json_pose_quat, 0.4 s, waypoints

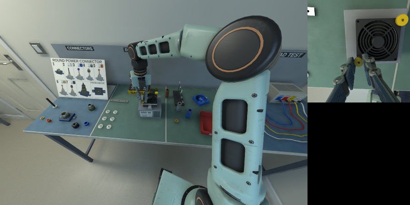R 382 399 150, -1 0 -100, 58 -82 -1, 19. Camera -6 166 589, 64 27 -72, 38 -92 0
{"arm": {"position": [0.382, 0.399, 0.150], "rotation": [0.003, -0.953, -0.304, 0.002], "gripper": 0.019}}

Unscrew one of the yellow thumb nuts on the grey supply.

{"arm": {"position": [0.383, 0.398, 0.150], "rotation": [0.003, -0.962, -0.273, 0.002], "gripper": 0.034}}
